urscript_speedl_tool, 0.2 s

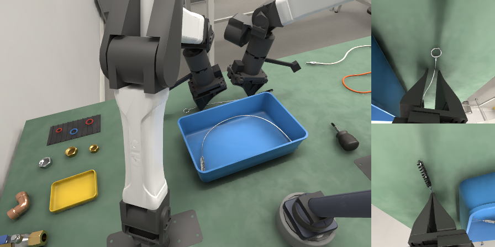R 160 478 529, -25 97 -5, 22 1 -98, 1. L -4 487 509, 25 97 7, -16 -3 99, 23. Camera 500, -8 74 66, 99 10 0

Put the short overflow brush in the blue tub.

speedl(in_tool([0.000, 0.000, 0.000, 0.00, 0.00, 0.00]), a=5) # right
rq_move(255) # right
speedl(in_tool([0.000, -0.004, 0.000, 0.02, 0.00, 0.00]), a=5) # left
rq_move(188) # left
